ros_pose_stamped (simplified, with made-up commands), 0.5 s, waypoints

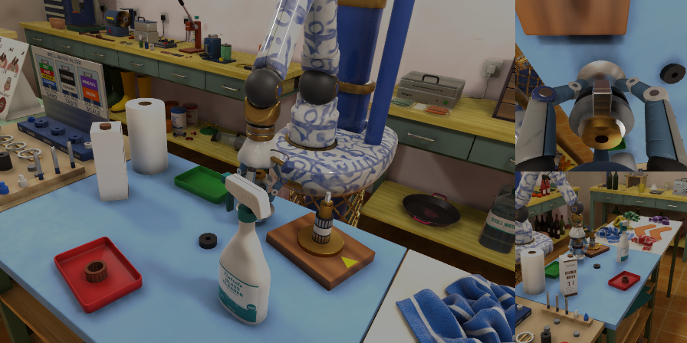R 419 45 60, 0 1 -100, 69 -72 0, 46, tips 0 -31 146, 28 16 146, -26 15 146. Base. Camera 1020 428 502, -75 -48 -47, -56 82 6
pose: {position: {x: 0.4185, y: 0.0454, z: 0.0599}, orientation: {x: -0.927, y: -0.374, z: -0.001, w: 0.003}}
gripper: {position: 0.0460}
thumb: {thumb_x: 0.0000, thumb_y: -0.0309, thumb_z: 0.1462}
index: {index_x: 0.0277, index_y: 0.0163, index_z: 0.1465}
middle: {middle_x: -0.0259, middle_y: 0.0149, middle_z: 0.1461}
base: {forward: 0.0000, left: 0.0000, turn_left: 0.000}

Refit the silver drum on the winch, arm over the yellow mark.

pose: {position: {x: 0.4214, y: 0.0827, z: 0.1547}, orientation: {x: -0.926, y: -0.378, z: -0.002, w: 0.002}}
gripper: {position: 0.0313}
thumb: {thumb_x: 0.0000, thumb_y: -0.0096, thumb_z: 0.1379}
index: {index_x: 0.0001, index_y: -0.0004, index_z: 0.1326}
middle: {middle_x: 0.0003, middle_y: 0.0003, middle_z: 0.1326}
base: {forward: -0.0001, left: 0.0002, turn_left: 0.000}
